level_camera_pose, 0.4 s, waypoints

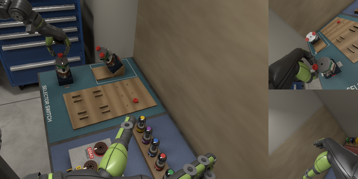R 64 247 162, 56 14 82, 83 -6 -55, 96, tips 15 -12 123, 21 106 124, 4 106 125, -13 107 122, -28 104 102. L -278 555 782, -1 100 0, -92 -1 -40, 27, tips 14 -26 124, 24 -68 125, 7 -68 125, -10 -40 66, -22 -39 59. Base. Camera 684, 6 69 72, 100 -9 0
R516562290556514582583494445096t500500500i500500500m500500500r500500500l500500500 L431639446499600500408499460027t500500500i500500500m500500500r500500500l500500500 B500500500

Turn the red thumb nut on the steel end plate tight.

L431639446499600500464499407027i500501500l501500499
